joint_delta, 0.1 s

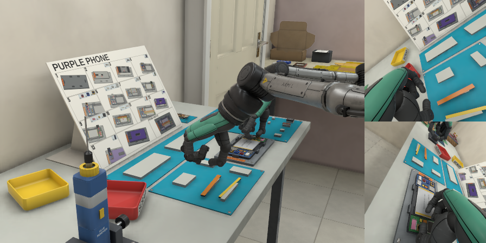R joints 61 37 -57 91 82 -64 -35, 533 -63 867, 3 4 -100, 28 96 5, 11, tips 17 28 107, 18 66 108, 7 43 74, -10 40 66, -21 39 59. L joints 96 74 -96 116 56 -62 60, 523 298 926, 0 0 -100, -99 -15 0, 6, tips 18 -32 106, 18 -62 108, 7 -44 74, -10 -40 66, -21 -39 60. Torso joints 242. Base. Camera 216 945 1263, 46 -83 -31, -87 -49 1

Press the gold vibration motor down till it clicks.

R495498498496497506496501t500500500i499500500m500500500r500500500l500500500 L500500500499500500500501t500500500i500500500m500501500r500500500l500500500 B500500500
